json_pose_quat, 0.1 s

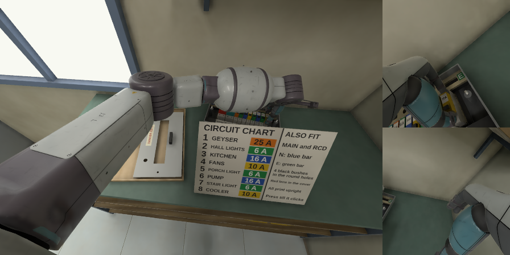R 471 -548 409, 0 0 -100, 87 -49 0, 119, tips 21 -14 152, 30 130 154, 6 130 155. L 710 -350 83, -6 1 -100, -97 25 6, 26, tips 21 -25 153, 22 -89 154, 9 -56 79. Base. Head 3 52. Camera 197 3 624, 62 3 -79, 5 -100 0
{"right": {"position": [0.471, -0.548, 0.409], "rotation": [0.001, -0.864, -0.503, 0.000], "gripper": 0.119, "thumb": [0.021, -0.014, 0.152], "index": [0.030, 0.130, 0.154], "middle": [0.006, 0.130, 0.155]}, "left": {"position": [0.710, -0.350, 0.083], "rotation": [0.022, 0.611, -0.791, -0.024], "gripper": 0.026, "thumb": [0.021, -0.025, 0.153], "index": [0.022, -0.089, 0.154], "middle": [0.009, -0.056, 0.079]}, "base": [0.000, 0.000, 0.000], "head": [0.051, 0.903]}

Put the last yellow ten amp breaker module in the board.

{"right": {"position": [0.470, -0.547, 0.409], "rotation": [-0.001, -0.864, -0.503, 0.000]}, "left": {"position": [0.710, -0.338, 0.097], "rotation": [0.019, 0.594, -0.804, -0.028], "index": [0.022, -0.088, 0.154], "middle": [0.009, -0.055, 0.079]}}
